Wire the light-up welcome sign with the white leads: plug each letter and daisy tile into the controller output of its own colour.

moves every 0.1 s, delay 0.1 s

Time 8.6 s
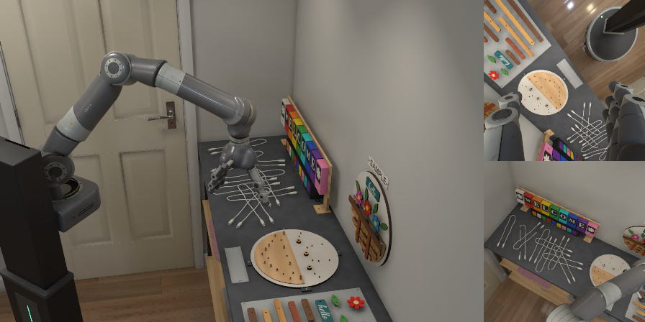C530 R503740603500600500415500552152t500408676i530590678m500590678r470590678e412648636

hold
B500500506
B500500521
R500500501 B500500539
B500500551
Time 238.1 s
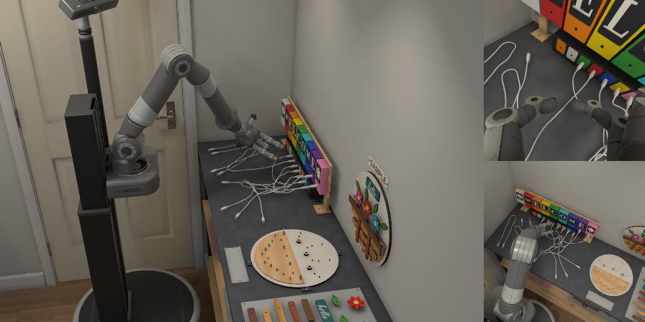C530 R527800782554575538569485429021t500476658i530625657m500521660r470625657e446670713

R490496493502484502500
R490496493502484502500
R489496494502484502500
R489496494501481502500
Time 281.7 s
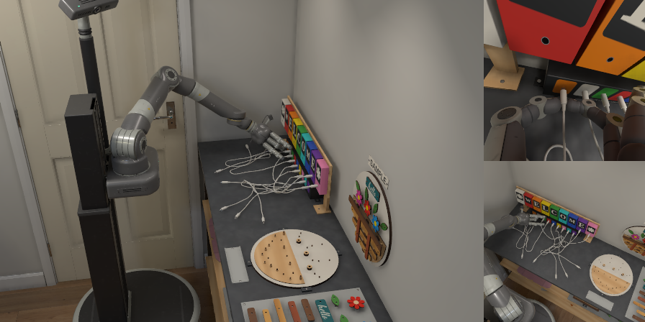C530 R555817815581558494512473404006t500483658i530621660m500512660r470623658e421720795

Rt500518489i500492506m500472481r500492506
R499500500i500492506r500492506
Ri500493505r500492506
Rt500518488i500494504r500492505
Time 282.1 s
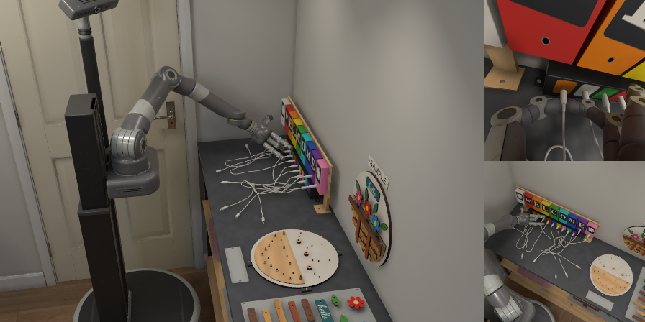C530 R555817815581558494512473404005t500484657i530612667m500512659r470614666e421720795

Rr500492505
Ri500509493r500510492
Ri500513491r500516488
Ri500513490r500516488
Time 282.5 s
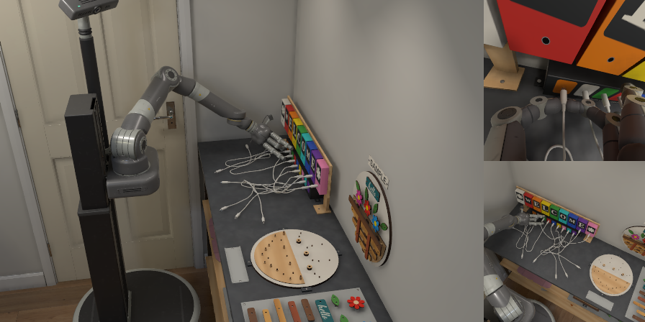C530 R555818815581558494512473404005t500484657i530612667m500512659r470612667e421720795

Ri500512490r500511491
hold
hold
hold
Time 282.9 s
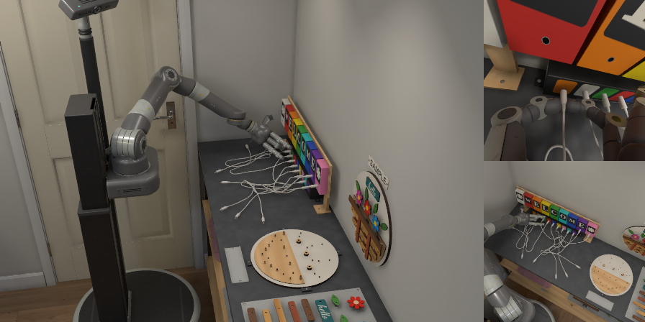C530 R555818815581558494512473404005t500484657i530625657m500512659r470625657e421720795

hold
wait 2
R500499500e496504503
R502499500e497505503
R504499500e503504501
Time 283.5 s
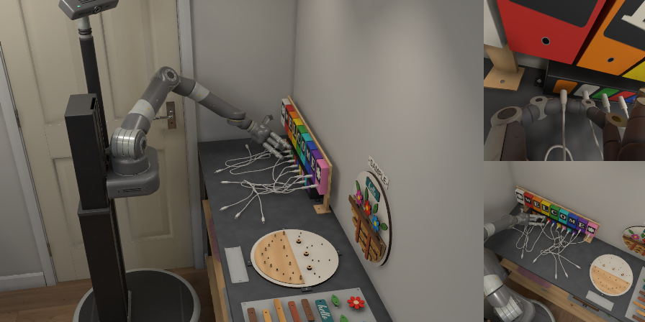C530 R555817815581558494512473404005t500484657i530626656m500512659r470626656e421721796

R508498499
R511497498
R513497498
R511498497
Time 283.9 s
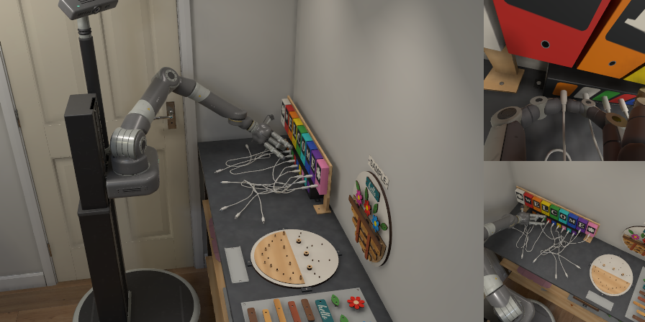C530 R556817815581559494513473404005t500484657i530626656m500512659r470626656e422722795

R509498497e502505501
R508498498
R507498498
hold
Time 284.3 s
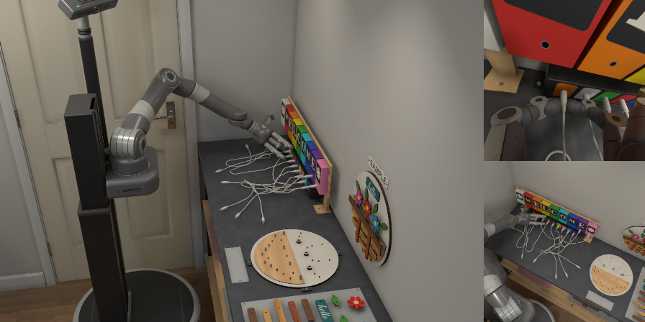C530 R556817815581558494513473404005t500484657i530626656m500512659r470626656e421723796

hold
R504498498t500509495m500484492
R502499499t500500501m500499500
R501499500t500498500m500501500
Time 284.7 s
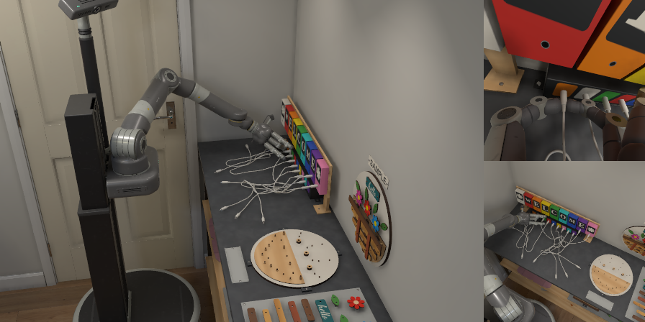C530 R556817815581558494512473404005t500483657i530626656m500512659r470626656e421723796

R500498500t500497500m500502500
R494493499500501501500t500496499m500503499e495493499
R486487497500501504500t500494500m500507500e493480495
R479483496499503509500i500499501r500499501e502463485
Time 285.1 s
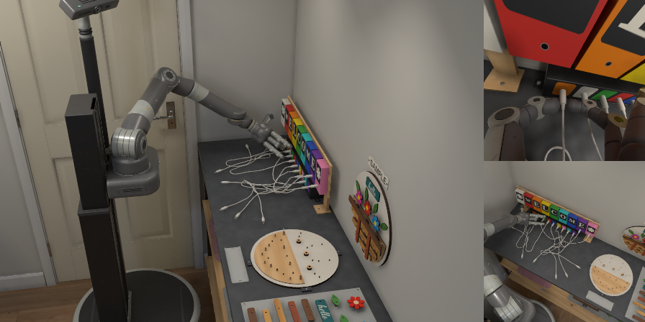C530 R554816815580559493512473404012t500480657i530626656m500515659r470626656e419722796

R474481496498504514500t500498501e513451474
R469479500499502517500e516446466
R465478505501500518500e514450464
R464481513504496514500e506460469
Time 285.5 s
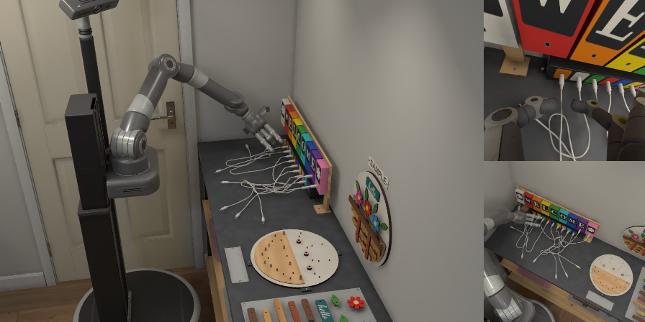C530 R541807815566574491514475404021t500477658i530625657m500521660r470625657e422703787

R468488519506492508500e498469476
R476500521507491502500
R486511519507491499500
R497523513505494499500
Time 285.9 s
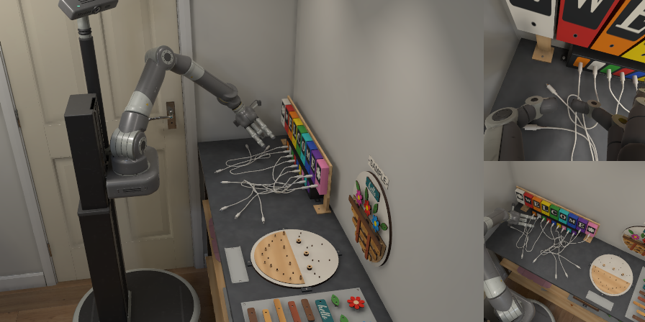C530 R529805823560580505527485405021t500477658i530625657m500521660r470625657e421690778

R504528506
R504519502
hold
R500499499
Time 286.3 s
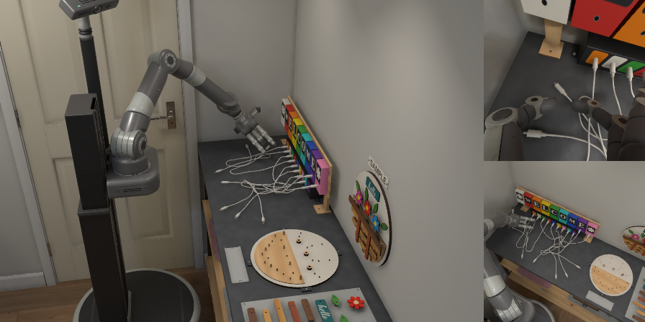C530 R530813826560579509530488405021t500477658i530625657m500521660r470625657e422695781

R500500499
R501502500t500497500m500504500
R506506502t500494500m500506500
R512512503
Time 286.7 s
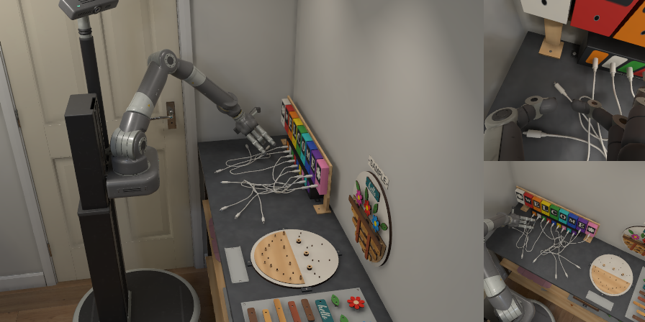C530 R530814826560579509530488405024t500476658i530625657m500523660r470625657e422696781

R513515503
R511514503
R508512503501499500500
R505512502
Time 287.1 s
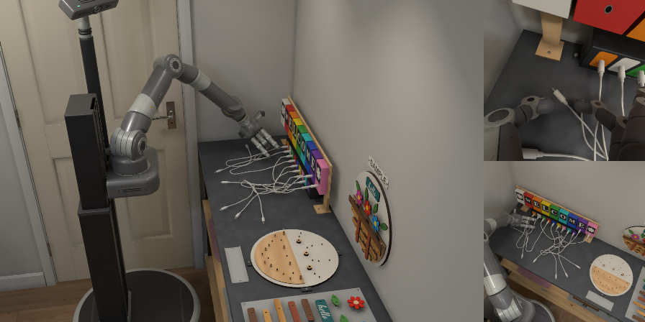C530 R535820828560579509530488405032t500471658i530625657m500527660r470625657e427701783

R504511501
R501509501
R500505500
R500502499
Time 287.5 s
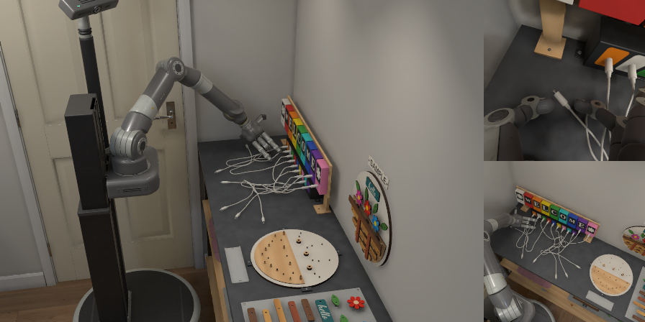C530 R537824828560579510531489406032t500472657i530625657m500527660r470625657e430705785

hold
hold
Rt500506501m500495500
R500502499
Rm500495500
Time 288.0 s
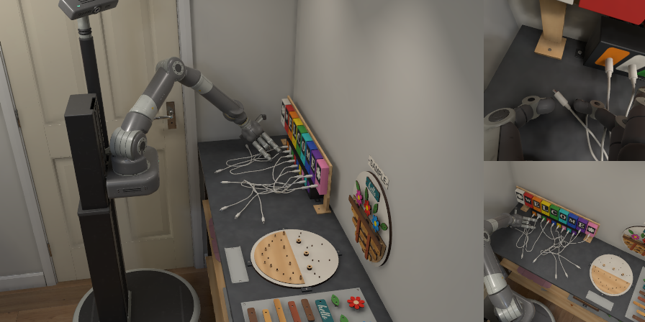C530 R537824829560579511531489406028t500473658i530625657m500525660r470625657e430705785

Rt500503500m500495500
Rt500502500
Rt500502500
Rt500502499i500498501m500494498r500498501
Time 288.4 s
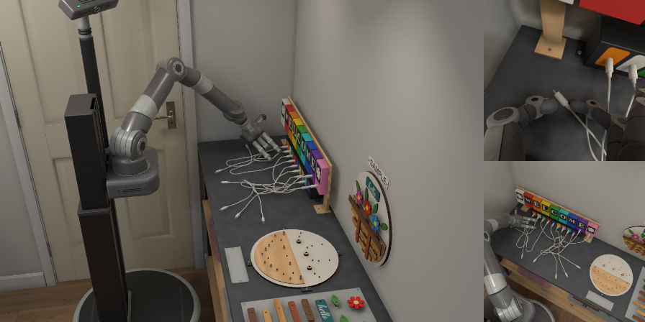C530 R537825829560579511531489406018t500478658i530625657m500519660r470625657e430705785

Rt500506497i500495505m500487494r500495504
Rt500506497i500493506r500493506
Rt500505499i500492506m500494498r500492506
Rt500502500i500492506m500499500r500492506
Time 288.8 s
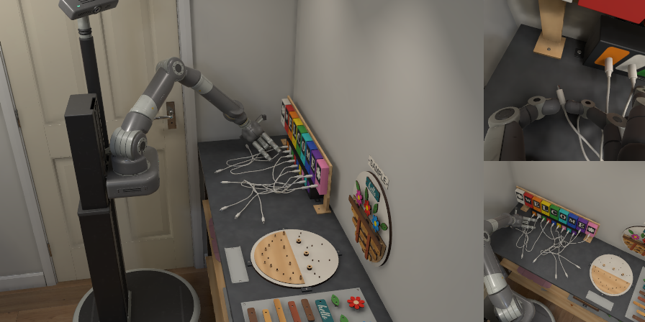C530 R537825828560579510531489406005t500481656i530620661m500510656r470621660e430705785

R499502501t500502501i500492506m500500502r500492506
Ri500492506m500500502r500492506
Rm500501502
Rm500500501
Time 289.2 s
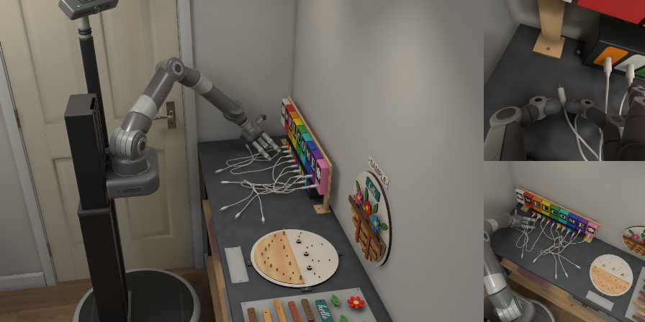C530 R537825828560579509531487406004t500483657i530615665m500511659r470617663e429706785

Ri500496503
Ri500498501r500495503
Rt500500501i500499501m500501501r500497502
R500501502t500497501i500503498m500504501r500501499
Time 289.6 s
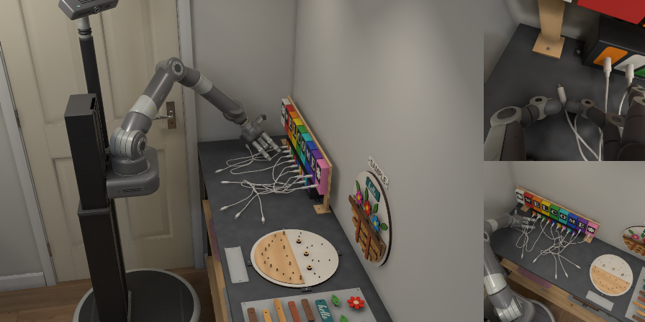C530 R537825828560579509531487406004t500483657i530616664m500511659r470617663e429706785

Rt500494501i500507494m500508501r500506496
Rt500494501i500507494m500509500r500507495
Rt500494501i500505495r500506495
R501501499t500495501i500506494m500503500r500502498
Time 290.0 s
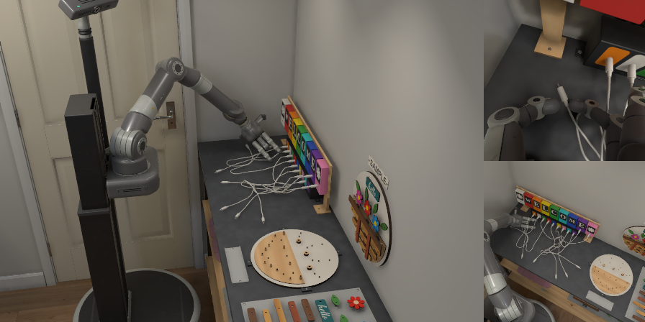C530 R536825828560579510531488406016t500480657i530621660m500519660r470624657e429705785

Rt500495501i500504496
Ri500505495
Rt500496502
Rr500503497
R501501500
R503502500t500498502
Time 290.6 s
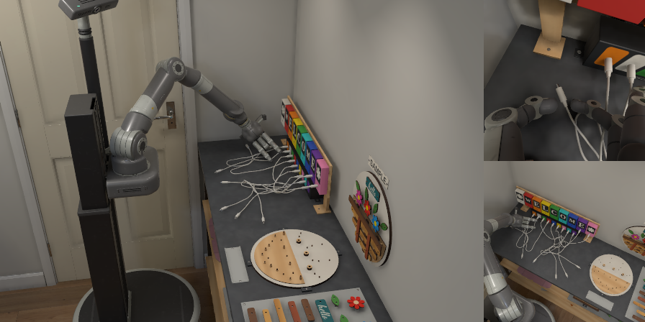C530 R537825828560579510531489406021t500476657i530622660m500521660r470623659e430705785

R504502500
Rt500498502
Rt500499502
hold
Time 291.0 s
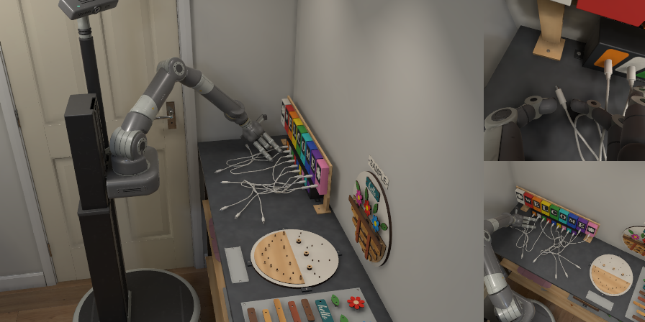C530 R538824828560579511531489406021t500476658i530622660m500521660r470623659e431705784

Rt500499502
hold
Rt500499502
R501502500498501500500
R502502502496502499500t500500502
R502502503496502498500
hold
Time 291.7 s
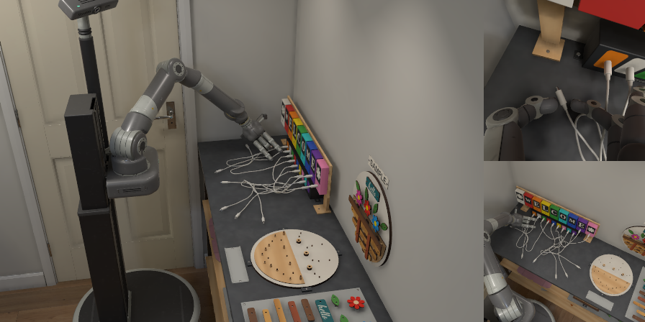C530 R538824829561579507530486406020t500477658i530622660m500521660r470623659e430707785

hold
Rt500497502
R500502501
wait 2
Rt500503501i500503497m500495500r500502498
Rt500504500
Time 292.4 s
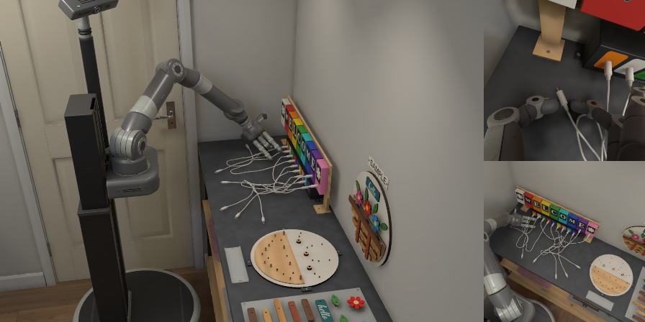C530 R538824829561579506529485405019t500478658i530622660m500521660r470623659e429708787

Rt500504500m500495500
Rt500504500m500495500
Rm500495500
R501501498t500503500m500495500
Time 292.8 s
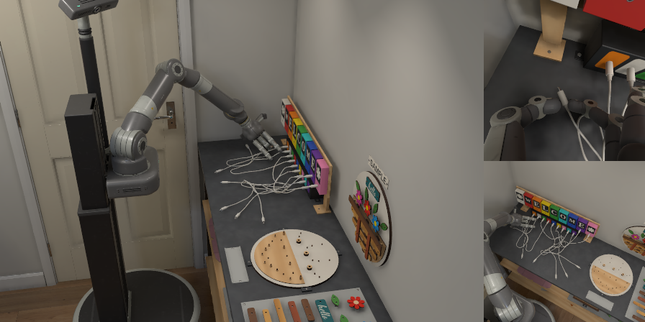C530 R538824829561579506529485406008t500483658i530621661m500514660r470622660e429708787

Rt500502499m500495498
Rt500503498i500502498m500494496r500501499
R500499500t500504498i500501499m500493496r500499500
R498496500i500499500m500493496r500499501
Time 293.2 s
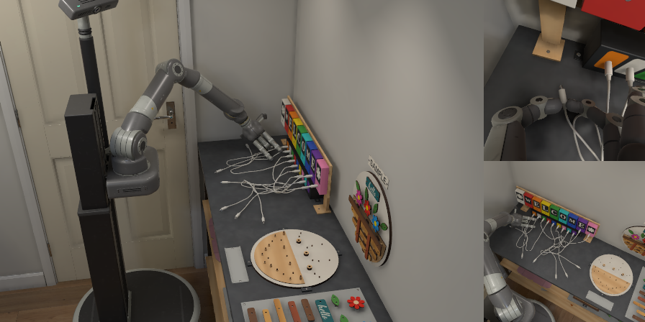C530 R538825829561579506529485406005t500484657i530620661m500512660r470621660e429708787

R497492500m500492496r500499500
R496490499t500505497i500500499m500491495r500500499
R496491500t500506497i500501499m500490495r500498502
R496492500i500501500r500492506
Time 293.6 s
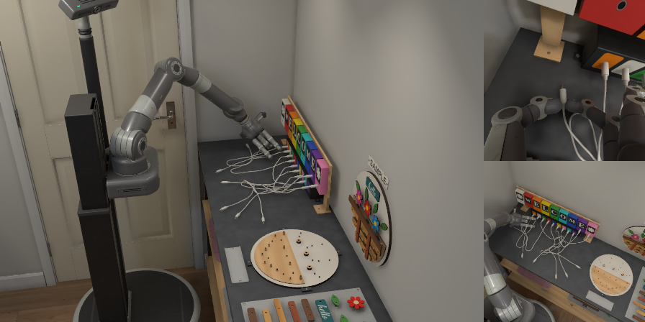C530 R537822829561579506529485406004t500484658i530614666m500512660r470618663e427706786

R497492499t500507496i500501500m500489494
R497491499t500508496i500499500m500488494r500492505
R498493499m500487493r500493504
R499497500t500509495i500497502r500493504
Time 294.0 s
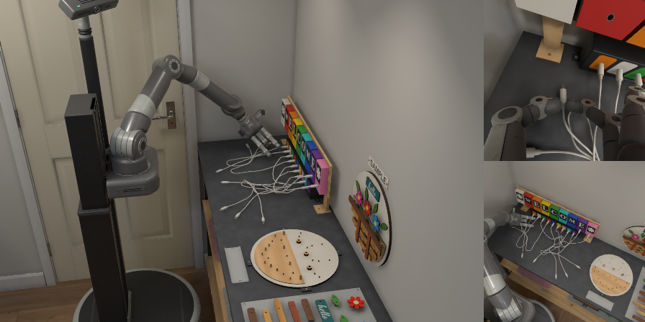C530 R535818829561579506529485406004t500484658i530613666m500511660r470610668e426703785

Rt500510494m500486492r500492505
Ri500502499m500485491r500492505
hold
hold
